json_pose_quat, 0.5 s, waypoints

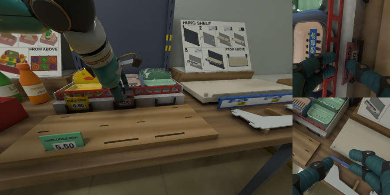R 433 -370 291, 46 32 -83, 57 -82 0, 23, tips 0 -20 145, 12 19 146, -12 20 146. L 507 26 46, 60 -19 -77, -79 -6 -60, 15, tips 0 17 145, 12 -16 146, -12 -16 147. Base. Head -7 26. Camera 194 -12 174, 89 -12 -44, -13 -99 0
{"right": {"position": [0.433, -0.370, 0.291], "rotation": [0.088, -0.912, -0.287, -0.281], "gripper": 0.023, "thumb": [0.000, -0.020, 0.145], "index": [0.012, 0.019, 0.146], "middle": [-0.012, 0.020, 0.146]}, "left": {"position": [0.507, 0.026, 0.046], "rotation": [0.157, -0.665, 0.667, -0.297], "gripper": 0.015, "thumb": [0.000, 0.017, 0.145], "index": [0.012, -0.016, 0.146], "middle": [-0.012, -0.016, 0.147]}, "base": [0.000, 0.000, 0.000], "head": [-0.129, 0.455]}

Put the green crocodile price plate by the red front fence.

{"right": {"position": [0.434, -0.369, 0.291], "rotation": [0.087, -0.912, -0.286, -0.279], "thumb": [0.000, -0.021, 0.145], "index": [0.012, 0.020, 0.146]}, "left": {"position": [0.508, 0.026, 0.047], "thumb": [0.000, 0.016, 0.145], "index": [0.012, -0.017, 0.148], "middle": [-0.012, -0.015, 0.146]}, "head": [-0.128, 0.455]}
